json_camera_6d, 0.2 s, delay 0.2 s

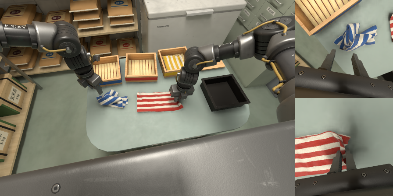R 169 8 764, -3 50 87, 99 -10 9, 12. L -252 -43 669, 0 49 87, 82 50 -28, 45. Camera 683, 0 -49 -87
{"right": {"position": [0.169, 0.008, 0.764], "rotation": [-0.136, -0.862, 0.488, 0.990, -0.103, 0.095], "gripper": 0.012}, "left": {"position": [-0.252, -0.043, 0.669], "rotation": [0.570, -0.716, 0.403, 0.822, 0.497, -0.278], "gripper": 0.045}}

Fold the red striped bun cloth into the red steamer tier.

{"right": {"position": [0.163, 0.009, 0.766], "rotation": [-0.135, -0.863, 0.487, 0.990, -0.101, 0.096], "gripper": 0.006}, "left": {"position": [-0.252, -0.043, 0.669], "rotation": [0.570, -0.716, 0.404, 0.822, 0.497, -0.278], "gripper": 0.045}}
